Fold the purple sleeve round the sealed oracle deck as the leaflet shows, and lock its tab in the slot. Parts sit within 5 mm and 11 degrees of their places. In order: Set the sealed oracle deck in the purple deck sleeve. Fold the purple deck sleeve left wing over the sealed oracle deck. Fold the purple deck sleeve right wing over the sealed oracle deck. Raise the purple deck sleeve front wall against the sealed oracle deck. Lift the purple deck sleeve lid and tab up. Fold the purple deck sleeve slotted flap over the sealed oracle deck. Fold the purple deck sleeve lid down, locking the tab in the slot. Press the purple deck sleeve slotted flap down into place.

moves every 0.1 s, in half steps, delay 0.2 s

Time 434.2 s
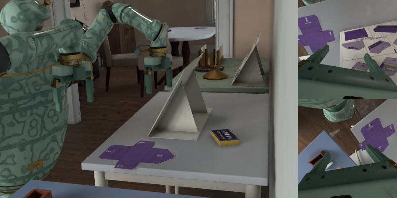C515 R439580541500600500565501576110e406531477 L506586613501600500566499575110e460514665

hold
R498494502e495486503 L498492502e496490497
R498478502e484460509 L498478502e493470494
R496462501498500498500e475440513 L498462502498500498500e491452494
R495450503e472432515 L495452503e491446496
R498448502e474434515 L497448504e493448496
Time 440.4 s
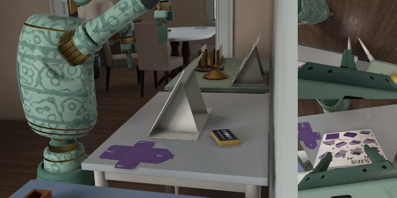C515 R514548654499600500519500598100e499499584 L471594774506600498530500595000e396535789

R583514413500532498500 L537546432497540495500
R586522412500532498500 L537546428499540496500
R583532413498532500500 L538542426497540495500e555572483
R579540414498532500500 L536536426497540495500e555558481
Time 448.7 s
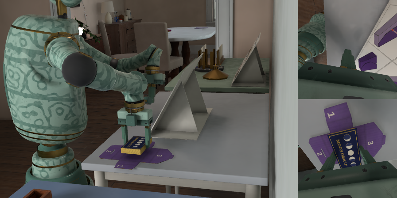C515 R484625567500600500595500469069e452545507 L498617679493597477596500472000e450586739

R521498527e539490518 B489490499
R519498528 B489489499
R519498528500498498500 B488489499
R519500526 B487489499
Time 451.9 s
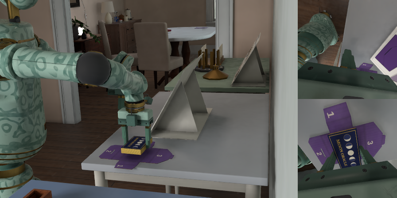C515 R484625567500600500595500469069e461544503 L467617633493597477595500469000e421585694

R506498509 B496496500
R509498508 B496496500
R506498509 B496497499
R503498507 B497498500
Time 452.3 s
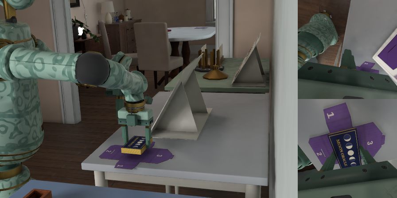C515 R484625567500600500595500468069e461544503 L465617630493597477595500469000e419585691

R501498506 B498498500
R501498504 B498498500
hold
R500498500
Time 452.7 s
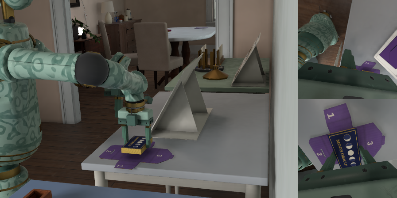C515 R484625568500600500595500468069e460545504 L464617629493597477595500469000e418585690

hold
hold
hold
R492514498
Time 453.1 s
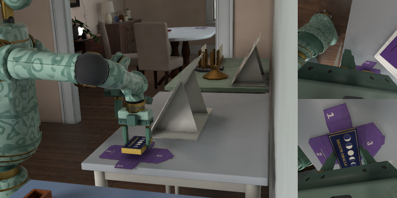C515 R484625568500600500595500468069e460545504 L464617629493597477595500469000e418585689

R487530495
R491526496
R496514499500498498500
R498506500
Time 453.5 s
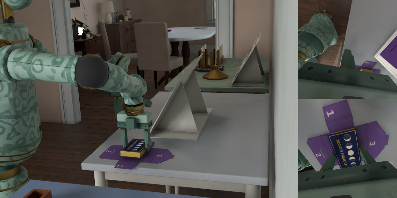C515 R482629567500600500595500468069e460547503 L464617629493597477595500469000e418585689

R500502500500500500521
R500502500
hold
hold
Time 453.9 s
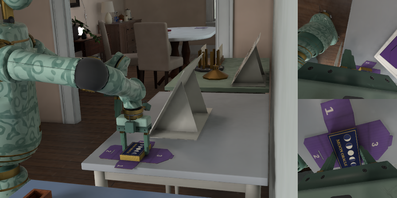C515 R482631567500600500595500469069e460548503 L464617629493597477595500469000e418585689

R497498493
R487496463
R475494432
R473496425
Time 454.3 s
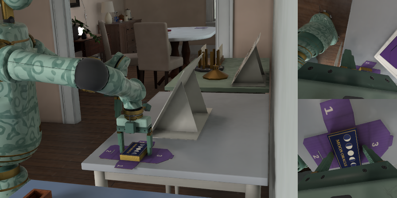C515 R482631566500600500595500469090e460548503 L464617629493597477595500469000e418585689

R475498434500500500494
R485502456
R492506478
R496512491
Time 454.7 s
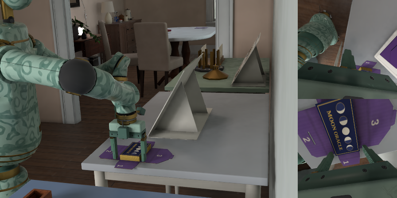C515 R477631551501600500595500469084e452546489 L464617629493597477595500469000e418585689

R498514498
R500510500
hold
hold
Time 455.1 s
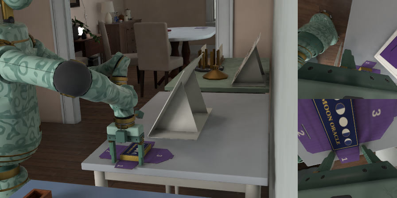C515 R476632549500600500595500469084e451547487 L464617629493597477595500469000e418585689

R498504498
R498500498500500500484
R498498500
hold
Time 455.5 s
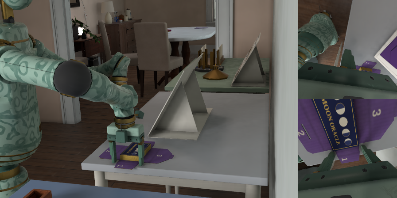C515 R476632549500600500595500469084e451547487 L464617629493597477595500469000e418586689

hold
R500498500
R500494500
R497488504
R481490514
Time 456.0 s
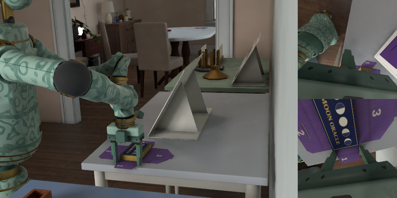C515 R476632548500600500595500469071e451547487 L464617629493597477595500469000e418585689

R463496529
R451498547
R450498561
R461498559
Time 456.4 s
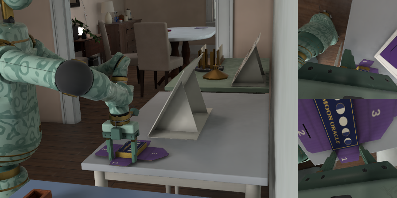C515 R471631553500600500595500469071e452546488 L464617629493597477595500469000e418585689

R474500554
R488502540
R494506527502500500513
R497504514
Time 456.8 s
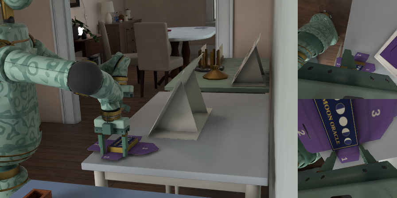C515 R463631565500600500595500469071e457549497 L464617629493597477595500469000e418585689

R497500504500500498500
hold
R500496500
R500486500
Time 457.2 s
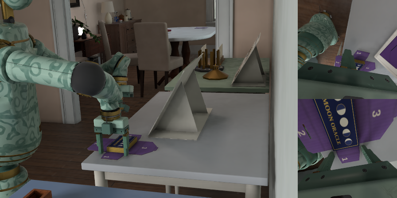C515 R463632568500600500595500469084e458550500 L464617629493597477595500469000e418585689

R500478500500500500460
R498478498500500500460
R499480496500502500460
R500480488500516500460
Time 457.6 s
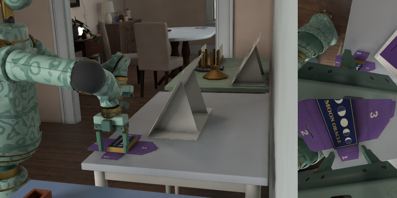C515 R463628568500600500595500469067e458548500 L464617629493597477595500469000e418585689

R500480480500534500460
R501486474500550500487
R502494470500560500500 L500500498
R500502469498566500500e485506474 L511506494504500499500
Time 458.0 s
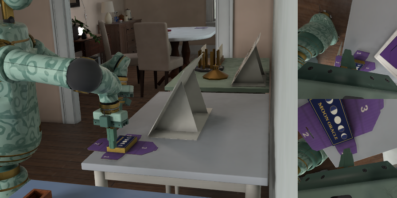C515 R463624565501600500588500452000e456547496 L464617629493597477595500469000e418585689

R500504469498566500500 L525512487509500498500
R502508470498564500500 L537520481513500497500
R500512469500566500500 L544526476515502495500
R500514471500566500500 L546528477516502493500
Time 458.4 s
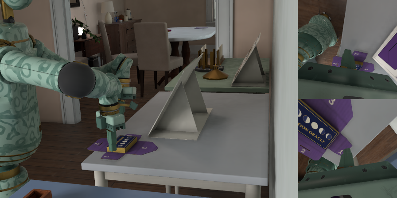C515 R463625558501600499554499416000e453548490 L468619627493598481595500469000e420585686

R499516475498564500500 L543530478516500493500
R500516480498564500500 L536530483516500493500
R499516485498564500500 L529528488516500491500
R500514492498554500500 L518524492514500493500
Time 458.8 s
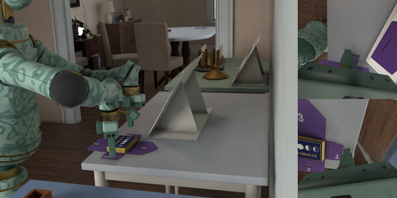C515 R464628552500600498507498400000e449553485 L477626622497600493595501468000e426585675

R499514496500540500500 L511522496509500494500
R500512498500522500500 L504518499505500497500
R498512500 L500512498
L500510500
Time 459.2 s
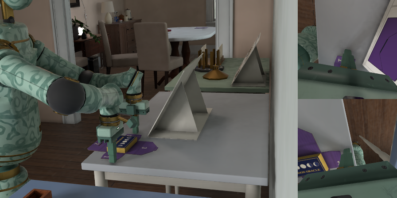C515 R464632550499600498470498405000e447557484 L481632621501600502595500468000e428586668

hold
hold
R501504513 L498506491
R505502524 L495502483e499508485
R505502524 L494502478
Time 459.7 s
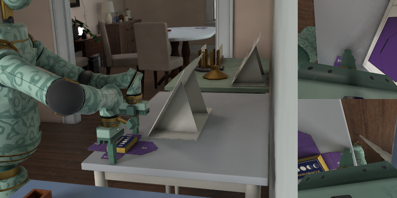C515 R464632550499600498469498405000e446557484 L481632621501600502595500468000e428586668

R503502515 L497502487
R502502509
R502500509 L497500495
R502494509 L497494495
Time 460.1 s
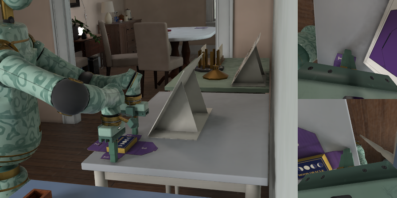C515 R464632553499600497468497405000e449558487 L481632618501600503595500468000e428587665

R502486511 L497486493
R502480511 L496478489
R503478513e507486506 L493478486
R502482511e507486506 L495484487
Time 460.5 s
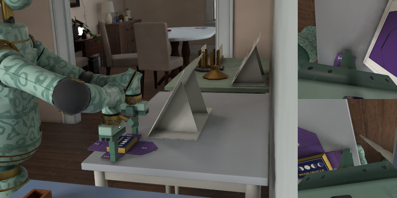C515 R465631554499600496468496405000e449557487 L481631618501600504595500468000e428587666

R501490506 L497490495
R496496491 L502494511
R492502480 L506502522
R493518484502500498500 L505518515496500501500
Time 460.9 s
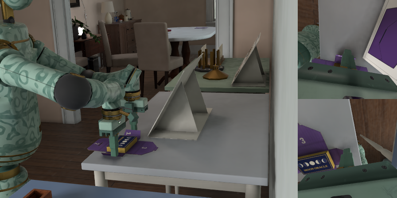C515 R465628555499600497469497405000e450555488 L480627616501600503595500468000e430585666

R499532496507500497500 L502532502494500501500
R501524506509500498500 L497524493493500503500
R502506511507500497500 L496506489493500503500
R502500509505500497500 L496498491494500501500
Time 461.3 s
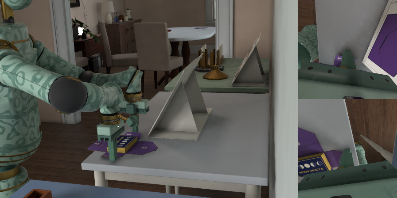C515 R464631553500600500469500405000e447557484 L481631619500600500595500468000e428587667

R503498507507500497500 L497496495494500501500
R502490509518500493500 L497490495482500507500
R504484511531500490500 L496486491469500510500
R503484513537500487500 L495484487465500511500
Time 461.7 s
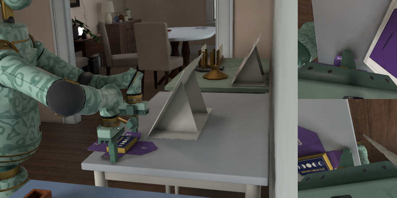C515 R465632554501600504469505405000e446558483 L480631617499600495595500468000e427588667

R503484515537500487500 L495484485465500513500
R505486517535500487500 L493486482463500513500
R507492518533500489500 L493492482465500511500
R503508513522500492500 L494508489480500506500
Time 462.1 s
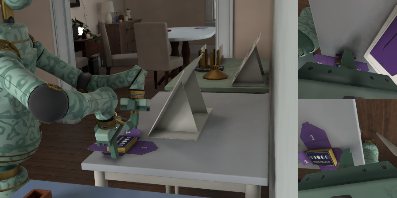C515 R465629557510595530470531410000e436559474 L479628615490595471595500468000e425589670

R503522507 L497522493493500503500
R501518504 L499516496
hold
hold
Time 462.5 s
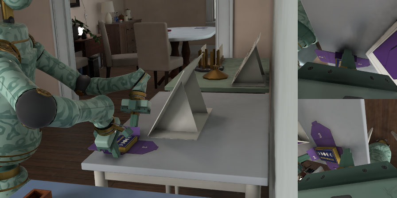C515 R466630560515588545472547416000e432561471 L479630612485588455595500468000e423592669

hold
hold
R498490510 L495492495
R500482520500502500500 L492482490500498498500
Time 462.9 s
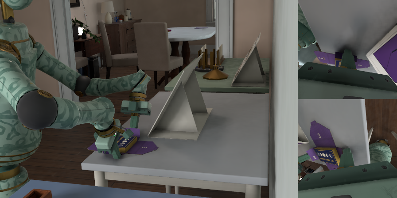C515 R467631560515588545472547416000e432561471 L479630612485588455595500468000e423592669

R501478523 L493478486499496494500e492508500
R504480521 L493480482496496491500
R506482522 L492482480495496487500
R507486524 L490486478493496482500
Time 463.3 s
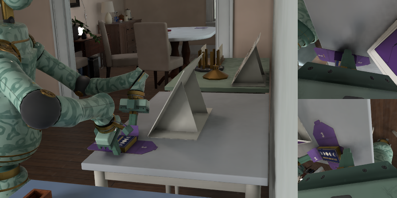C515 R467628563515588544472547416000e434561472 L477627610487588455595498469000e422593669

R509490526 L491488476494496480500
R509494526 L491490474493496482500
R511496535e529502528 L489492465493496484500
R514496542 L486494458495496487500
